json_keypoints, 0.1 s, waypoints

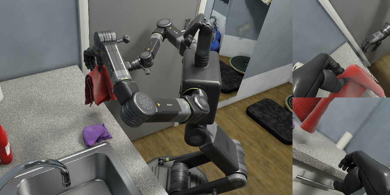R 450 -104 956, 50 28 -82, 74 37 57, 38, tips 15 20 124, 21 73 125, 4 73 125, -13 74 122, -27 76 109. L 469 111 1180, 0 0 -100, -62 79 0, 3, tips 18 -33 124, 22 -52 126, 4 -51 127, -13 -47 122, -28 -49 110. Base. Camera 189 1159 1920, 4 -77 -64, -99 -13 9
{"right": {"points": [390.9, -137.7, 1054.6, 429.1, -115.1, 939.5, 471.6, -93.7, 972.3], "thumb": [15.4, 20.3, 124.3], "index": [20.8, 73.2, 125.4], "middle": [3.8, 73.0, 125.2], "ring": [-12.6, 74.1, 122.0], "little": [-27.3, 76.2, 109.2]}, "left": {"points": [469.1, 111.7, 1300.4, 461.7, 120.2, 1180.4, 475.9, 102.2, 1180.4], "thumb": [17.7, -33.2, 124.3], "index": [22.1, -51.8, 126.1], "middle": [3.9, -50.5, 127.0], "ring": [-12.7, -47.4, 121.7], "little": [-28.0, -49.3, 109.5]}, "base": [0.0, 0.0, 0.000]}

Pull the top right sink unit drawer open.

{"right": {"points": [385.6, -159.8, 930.4, 452.3, -112.7, 837.9, 480.0, -94.5, 885.1], "thumb": [15.4, 20.5, 124.2], "index": [20.8, 72.7, 125.6], "middle": [3.8, 72.2, 124.7], "ring": [-12.7, 74.7, 122.0], "little": [-27.3, 76.0, 109.2]}, "left": {"points": [468.8, 112.0, 1300.9, 462.4, 119.3, 1180.9, 474.8, 103.6, 1181.0], "thumb": [21.8, -78.7, 98.9], "index": [18.1, -23.7, 111.6], "middle": [5.4, -34.1, 117.4], "ring": [-12.2, -48.6, 122.1], "little": [-27.9, -49.2, 109.5]}, "base": [0.0, 0.2, 0.000]}
